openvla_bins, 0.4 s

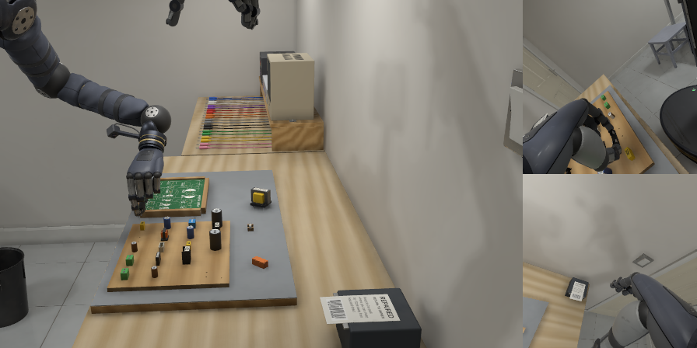R -70 -219 785, 2 94 34, 96 8 -26, 96, tips 15 -12 123, 21 106 124, 4 106 125, -13 107 122, -28 104 102. L -278 78 1277, 0 99 15, 8 -15 99, 13, tips 15 -28 124, 15 -67 125, 7 -44 66, -9 -41 58, -21 -41 53. Camera 585, -2 -94 -34

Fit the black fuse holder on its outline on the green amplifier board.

128 128 128 128 128 128 255 128 128 128 128 128 128 128 128 128 128 128 128 128 128 128 125 98 199 142 120 124 0 128 128 128 128 128 128 128 128 127 128 127 127 128 127 127
